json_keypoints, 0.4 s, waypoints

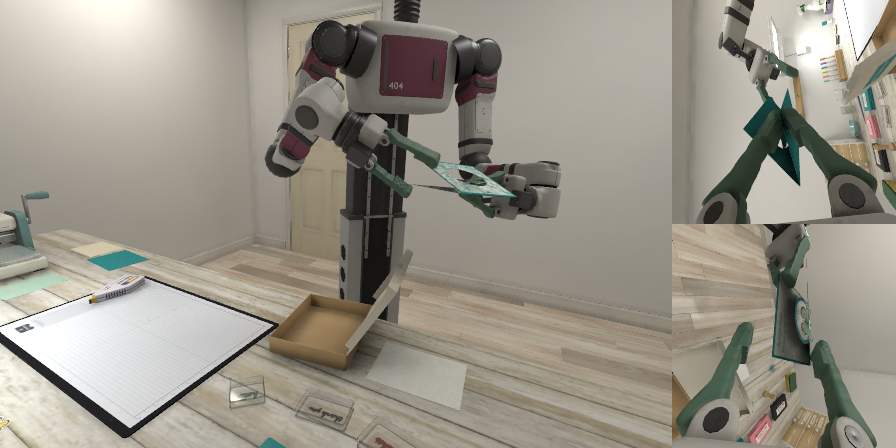R 409 -139 1062, 33 80 -50, 72 13 68, 74. L 396 -18 1029, 11 -98 18, 4 -18 -98, 0. Camera 938 -440 1128, -93 27 -26, 28 96 2
{"right": {"points": [369.1, -234.6, 1122.0, 375.1, -144.9, 1029.8, 442.7, -132.8, 1093.7]}, "left": {"points": [382.3, 99.1, 1007.9, 396.3, -19.9, 1019.6, 395.5, -16.4, 1039.3]}}

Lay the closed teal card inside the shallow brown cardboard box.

{"right": {"points": [364.8, -244.2, 1071.4, 389.8, -140.6, 1003.1, 432.5, -137.2, 1071.5]}, "left": {"points": [381.6, 98.6, 1008.1, 395.8, -20.4, 1019.6, 395.0, -16.8, 1039.7]}}
